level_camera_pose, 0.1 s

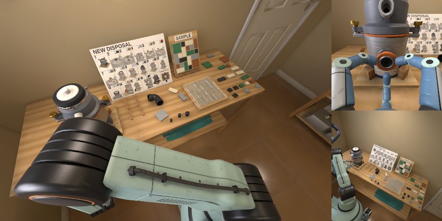R -319 528 214, -41 1 91, 80 49 35, 42, tips 0 -31 132, 24 14 133, -24 14 132. Base. Camera 637, 0 83 55, 100 0 0
R420632303459501591580549535042t500500500i500500500m500500500 B500500500

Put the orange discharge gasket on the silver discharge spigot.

R420632304459501591580549535040t500502500i499500500m501500500
